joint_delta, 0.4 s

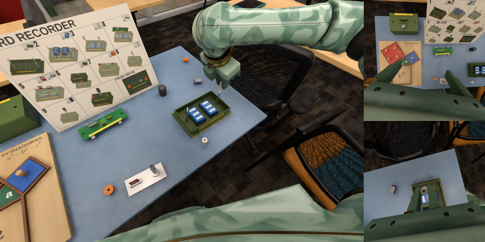R joints 105 40 -96 110 123 -130 6, 504 -234 125, 14 -37 -92, -94 -35 0, 17. L joints 161 73 -102 127 164 -135 -67, 368 330 363, 33 5 -94, 14 -99 0, 110. Torso joints 247. Base. Camera 173 -16 468, 53 -13 -84, -23 -97 0

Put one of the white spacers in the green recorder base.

R491505504504489507497490 B500500500
